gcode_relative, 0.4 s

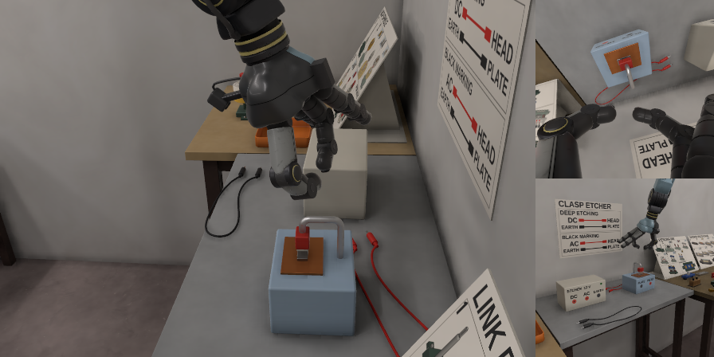R 654 -68 233, 35 -4 -94, 54 82 16, 24, tips 0 -25 158, 30 125 156, 0 22 160, -30 125 156. Camera 502 -650 547, 13 88 -46, 99 -17 -5

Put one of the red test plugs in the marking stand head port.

G91 G1 X15.0 Y29.3 Z-14.0 A-4.7 B3.3 C15.3 S23.9
